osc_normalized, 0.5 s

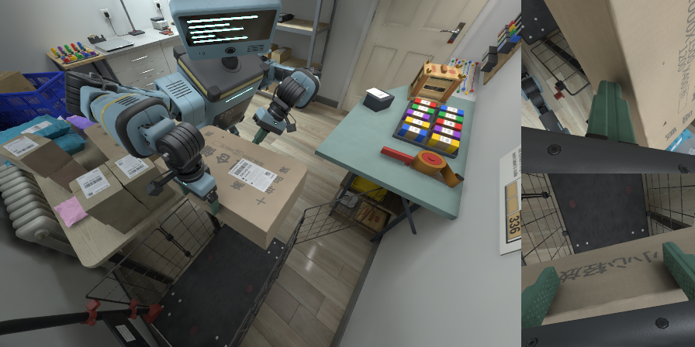R 489 -464 1036, -4 -7 -100, -99 -15 5, 104. L 445 -185 1042, -26 -56 -79, -38 -69 62, 0. Base. Camera 809 -548 1490, -44 46 -77, 74 67 -2

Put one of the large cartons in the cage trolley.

[0.004, -0.008, -0.419, 0.000, 0.006, -0.018, -0.89, 0.006, -0.014, -0.409, 0.000, -0.005, -0.008, 1.00, 0.000, 0.000, 0.000]
